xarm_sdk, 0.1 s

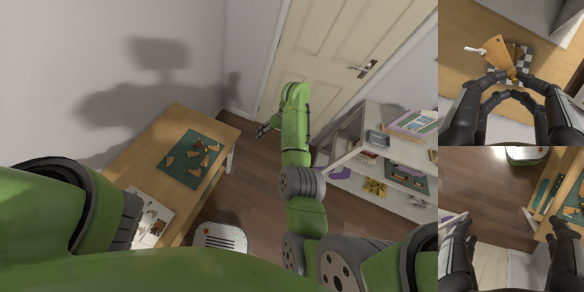R 568 -177 277, 0 0 -100, 0 100 0, 126, tips 18 -74 147, 18 74 147, -18 74 147, -18 -74 147. L 60 678 163, -4 -17 -98, -100 -5 5, 12, tips 18 14 145, 18 -13 145, -18 -5 142, -18 5 142. Base. Camera 100 15 870, 53 9 -85, 17 -99 0
right.set_servo_cartesian([568.1, -177.3, 276.6, -179.9, -0.1, 180.0])
right.set_gripper_position(850)
right.move_thumb(18.4, -73.8, 146.7)
right.move_index(18.4, 73.6, 146.7)
right.move_middle(-18.4, 73.6, 146.7)
right.move_ring(-18.4, -73.6, 146.7)
left.set_servo_cartesian([59.9, 677.7, 162.9, 177.3, -9.8, -86.9])
left.set_gripper_position(78)
left.move_thumb(18.2, 14.4, 145.4)
left.move_index(18.4, -13.1, 145.4)
left.move_middle(-18.4, -5.3, 142.3)
left.move_ring(-18.4, 5.4, 142.4)
base.move(0.0, 0.0, 0.0)

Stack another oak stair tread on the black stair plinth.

right.set_servo_cartesian([568.2, -177.6, 276.6, -179.9, -0.1, 180.0])
left.set_servo_cartesian([59.8, 676.6, 140.4, 176.2, -10.0, -86.8])
left.set_gripper_position(0)
left.move_thumb(18.3, -2.5, 138.2)
left.move_index(18.4, 11.6, 133.2)
left.move_middle(-18.4, 9.6, 134.7)
left.move_ring(-18.4, -9.7, 134.7)
base.move(-0.2, 0.0, 0.0)
